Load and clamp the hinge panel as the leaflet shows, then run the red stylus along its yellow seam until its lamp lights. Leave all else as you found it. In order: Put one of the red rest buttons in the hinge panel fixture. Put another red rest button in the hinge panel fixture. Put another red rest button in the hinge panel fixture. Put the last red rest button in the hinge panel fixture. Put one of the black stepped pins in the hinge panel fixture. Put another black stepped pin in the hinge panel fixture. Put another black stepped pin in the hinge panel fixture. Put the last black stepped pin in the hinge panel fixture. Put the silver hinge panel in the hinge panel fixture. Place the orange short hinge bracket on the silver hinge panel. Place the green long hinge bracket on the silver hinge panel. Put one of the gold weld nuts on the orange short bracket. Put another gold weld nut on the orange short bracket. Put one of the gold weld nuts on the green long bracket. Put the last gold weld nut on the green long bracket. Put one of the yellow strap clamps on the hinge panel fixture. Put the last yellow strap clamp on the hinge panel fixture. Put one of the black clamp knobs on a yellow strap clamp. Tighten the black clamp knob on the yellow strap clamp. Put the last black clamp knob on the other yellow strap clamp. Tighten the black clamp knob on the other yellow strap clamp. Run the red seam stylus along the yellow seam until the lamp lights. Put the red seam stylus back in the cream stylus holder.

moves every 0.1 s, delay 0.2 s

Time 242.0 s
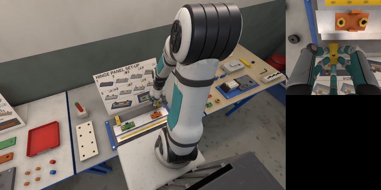C555 R521680365500600500414500552036t500471645i528493646m512515646r483524645l483495646e527533309 E477555

R501510500
R501512500
R501512499
R501510499
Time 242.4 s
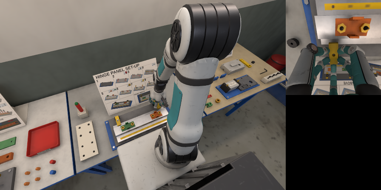C555 R522684363500600500415500552036t500471645i528493646m512515646r483524645l483495646e527534311 E477555

R500505499
R500501499
hold
hold
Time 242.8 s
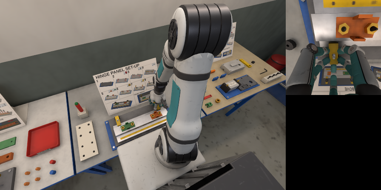C555 R522688363500600500415500552036t500471645i528493646m512515646r483524645l483495645e527535315 E477555

Rt500502499i496498498m494497497r502497498l504504497
R500500499t500501500i499500500m499500500r500499500l501500500
Rt500499500i501500500m500501500r500501500l499500500
Rm500501500r500501500
R501500499t500499500i500498500r499501500l498500500
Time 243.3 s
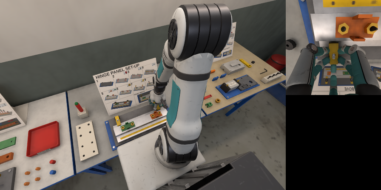C555 R522688363500600501415500552037t500471646i529494646m513515646r483525645l483495645e527535315 E477555

Rt500498500i501498500m500501499r499501500
Rl497499501
R501498500r500499500
R501492500r501499500
R503484500t500499500i501499500m502503501r500499500l496499501
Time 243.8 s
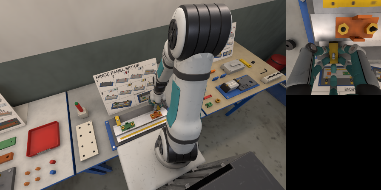C555 R522688363500600500415500552040t500468646i530492646m514517645r482526645l482495645e527535315 E477555

R510475501500497501500m504506501r499500501l493497501
R519473504500494501500t500500501m505509501r499501501l490496501
R532484508500490500500t500500501i500499501r499501501l491497501
R543498510500486499500l494498500
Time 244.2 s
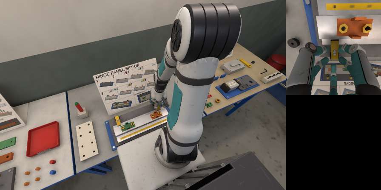C555 R524682363500600500414500551043t500467646i531491646m515519646r482525645l478493646e528533309 E477555

R548510512500484500500
R548516512500484500500r499501500
R546518512500485499500
R543517511500486499500
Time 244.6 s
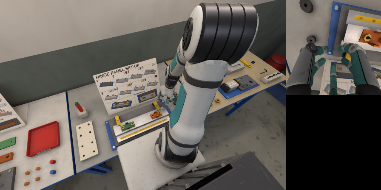C555 R540679368499600500406499534049t500467647i531490647m519526647r481526646l469490646e534533310 E477555

R533514507500489499500
R522509504500493499500
R510504502501496499500
hold
